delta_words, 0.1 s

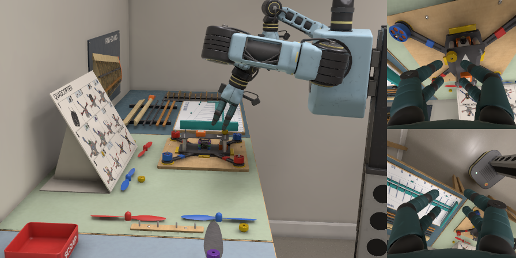R 299 255 1960, 0 100 0, 45 0 -89, 42, tips 19 -29 131, 19 29 131, -19 29 131, -19 -29 131. L 99 403 1619, -35 93 8, -22 0 -98, 30, tips 19 23 131, 19 -23 131, -19 -23 131, -19 23 131. Base. Camera 509, 1 26 97, 100 -2 0

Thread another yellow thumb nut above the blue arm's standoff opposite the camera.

R right 0t500499501i500500500m500500500r500500500 L left 3 up 6 near 2 ccw 3 open 1t500500500i500500500m500501500r500500500 B500500500
